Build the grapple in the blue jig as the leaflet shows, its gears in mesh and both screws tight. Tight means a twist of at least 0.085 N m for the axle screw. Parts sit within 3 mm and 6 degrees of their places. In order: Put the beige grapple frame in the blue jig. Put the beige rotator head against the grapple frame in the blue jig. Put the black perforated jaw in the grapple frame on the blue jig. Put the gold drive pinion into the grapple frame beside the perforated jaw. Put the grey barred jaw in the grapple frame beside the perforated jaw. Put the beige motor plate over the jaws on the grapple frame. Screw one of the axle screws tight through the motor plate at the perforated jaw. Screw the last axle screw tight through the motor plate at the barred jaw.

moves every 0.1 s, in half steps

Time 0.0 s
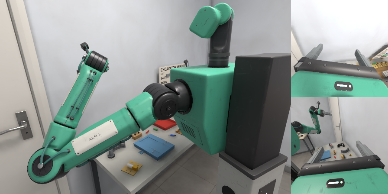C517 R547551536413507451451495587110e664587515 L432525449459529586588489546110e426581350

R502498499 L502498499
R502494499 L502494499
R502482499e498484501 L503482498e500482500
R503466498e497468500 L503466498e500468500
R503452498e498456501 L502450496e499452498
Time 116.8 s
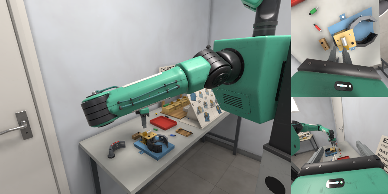C517 R591526545413507451451495587110e709562524 L493607454500600500527500404021e464544367

L492498516500440500500
L492498516500438500497
L493500515500440500500
L493500515500440500500
L493500515500438500500
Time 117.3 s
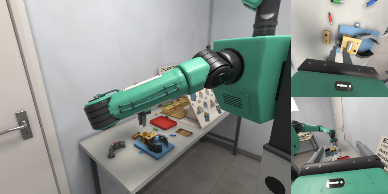C517 R591526545413507451451495587110e709562524 L490608459500600500574500432022e465548370

L493502515500438500500
L490502514500440500500
L490502514500438500500
L493504515500438500500
L493506515500438500500
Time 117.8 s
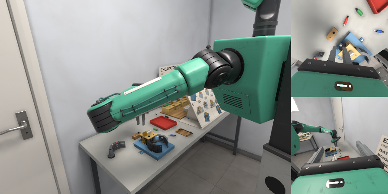C517 R591526545413507451451495587110e709562524 L488609463500600500598500483022e466553373

L492506516500434500500
L491506519499428498500
L489508520500420500500
L488512521500414500500
L489514520500418500500
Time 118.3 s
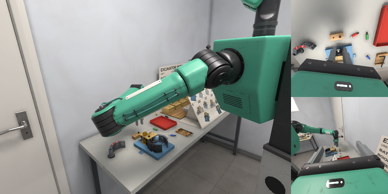C517 R591526545413507451451495587110e709562524 L485611468500600500587500549022e467559377

L491512519500426500500
L493512515500436500500
L494512512500446500500
L494512509500458500500
L497514507500468500500
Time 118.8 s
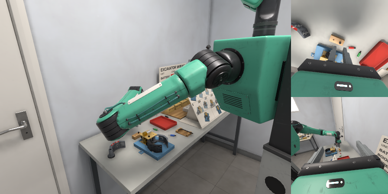C517 R591526545413507451451495587110e709562524 L483615472500600500549500587022e470564380

L498514504500478500500
L500516503500486500500
L501522502
L502526499
L502520499
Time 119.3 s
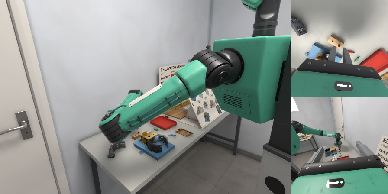C517 R591526545413507451451495587110e709562524 L482621473500600500539500592022e471567381

L502510499
hold
hold
L500498497
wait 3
L500512497
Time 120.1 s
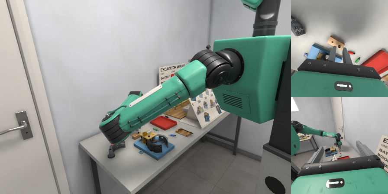C517 R591526545413507451451495587110e709562524 L482622473500600500539500592022e472568381

L500526497
L502528496
L503518498
L503510498
L502504499
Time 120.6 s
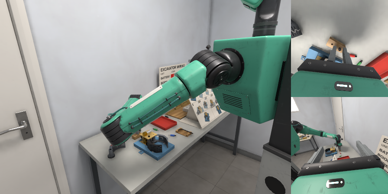C517 R591526545413507451451495587110e709562524 L482628472500600500539500592022e473569381

hold
hold
L502500499500498500478
hold
L502498499
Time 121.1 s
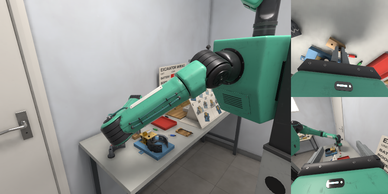C517 R591526545413507451451495587110e709562524 L482628473500600500538500592009e473570381

hold
L502496499
L502490499
L500480497
L500466497
L500456497
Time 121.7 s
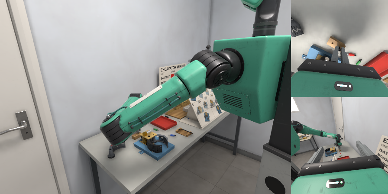C517 R591526545413507451451495587110e709562524 L483625472500600500538500592009e472568380

L502468499
L500486500
hold
hold
L509490491500488500500
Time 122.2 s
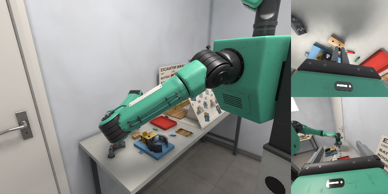C517 R591526545413507451451495587110e709562524 L482621473500600500538500592009e471567381

L517480483500474500500
L526468471500456500500
L532462465500444500500
L535458460499436498500
L538458461499434498500
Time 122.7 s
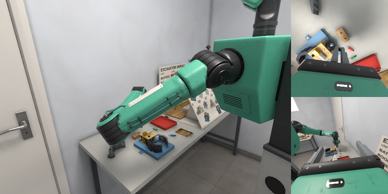C517 R591526545413507451451495587110e709562524 L489613466500600501499499600009e471565375

L540464459497434500500
L540472457497436500500e499492478
L540478457499440498500
L540484457499440498500
L540496457499442498500
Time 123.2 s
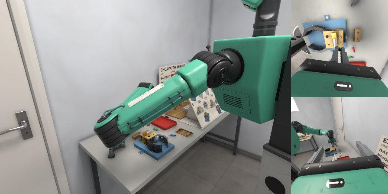C517 R591526545413507451451495587110e709562524 L499606455500600500445500584009e471563368

L542504458499444498500
L531518468499458498500
L519530482500476500500
L509534491500490500500
L505530497
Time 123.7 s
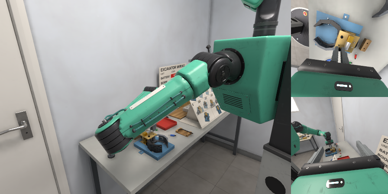C517 R591526545413507451451495587110e709562524 L506611449500600500422500563009e474565362

L502518499
hold
hold
hold
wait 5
L501500494
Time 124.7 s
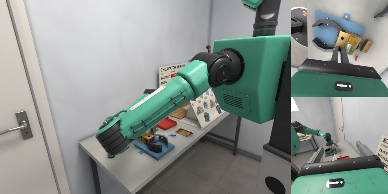C517 R591526545413507451451495587110e709562524 L506614449500600500422500562009e474566362

L501504494
L502506496
L502508499
L502508499
L500506497500504500500
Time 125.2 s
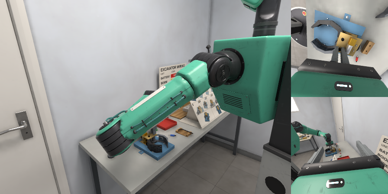C517 R591526545413507451451495587110e709562524 L506616448500600500422500562009e475566361

L500504497500524500500
L500500497501552502500
L502500499501582502500
L502498499501602502500
L500498500501610502500
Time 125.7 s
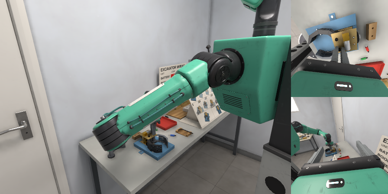C517 R591526545413507451451495587110e709562524 L506617448500600500475500597009e472562362

L502498499503614500500
L502498499501616502500
L500498497501614502500
L502498499501614502500
L500498497501614502500
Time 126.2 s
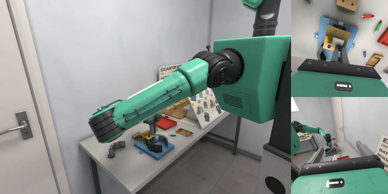C517 R591526545413507451451495587110e709562524 L506617449500600500570500571009e469556364

L502498499501616502500
L502498499501616502500
L500498497501614502500
L500498497500616500500
L500498497501616502500
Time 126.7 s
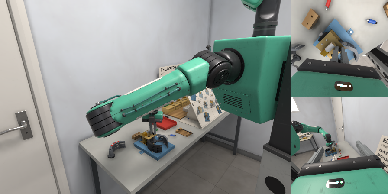C517 R591526545413507451451495587110e709562524 L506617449500600500597500474009e467552366

L500498497501612502500
L500498497501612502500
L500500497501614502500
L500500497501616502500
L500498497501616502500
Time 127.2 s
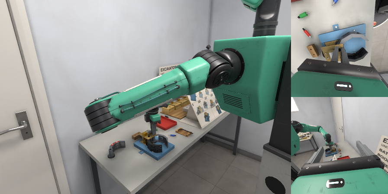C517 R591526545413507451451495587110e709562524 L506617449500600500528500404009e466549366

L500498497500614500500
L500498497501614502500
L500498497501614502500
L500498497501614502500
L500498497501614502500
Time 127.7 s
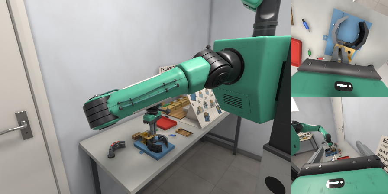C517 R591526545413507451451495587110e709562524 L506617448500600500432500427009e465547367

L502498499501612502500
L502498499501594502500
L502498499501572502500
L500498497500546500500
L500498497500526500500
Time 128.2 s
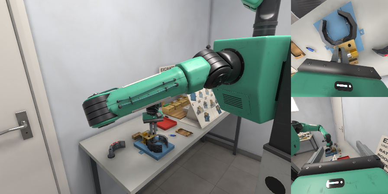C517 R591526545413507451451495587110e709562524 L506617448500600500401500483009e464545368

L502498499500512500500
hold
hold
L502498499502500499514
L502498499502500499505
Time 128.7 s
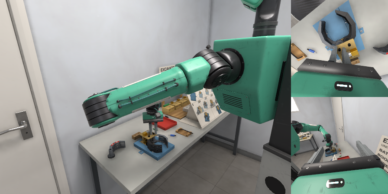C517 R591526545413507451451495587110e709562524 L506617448500600500401500489023e464545368

hold
hold
L499498498500496500500
L500498497500474500500
L502498499500448500500
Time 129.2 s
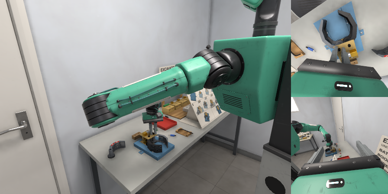C517 R591526545413507451451495587110e709562524 L506617448500600500403500476014e464545368

L502498499500418500500
L502500499499398498500
L502500499499388498500
L502498499499384498500
L502498499499384498500
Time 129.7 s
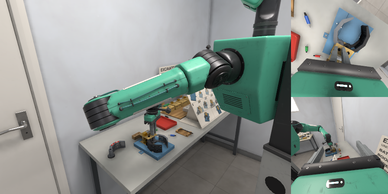C517 R591526545413507451451495587110e709562524 L506617448500600500462500408014e465547367

L502498499499384498500
L502498499497386500500
L502498499497386500500
L502500499500384500500
L499498498500384500500e502504499
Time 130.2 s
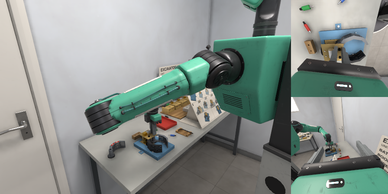C517 R591526545413507451451495587110e709562524 L506617448500600500560500420014e466550366

L500498497499386498500
L502498499499384498500
L502500499499384498500
L502498499500386500500
L502498499498386501500
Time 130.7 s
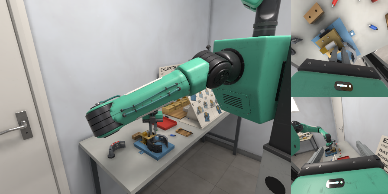C517 R591526545413507451451495587110e709562524 L506617448500600500599500511014e467552365

L502498499497386500500
L502500499499386498500
L500498497500386500500
L500498497499386498500
L500498500499386498500
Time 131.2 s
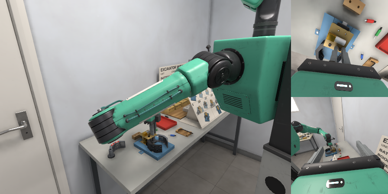C517 R591526545413507451451495587110e709562524 L506617448500600500550500586014e469557363

L500500500499384498500
L502498499497386500500
L502498499497386500500
L502498499498390501500
L499500498500406500500
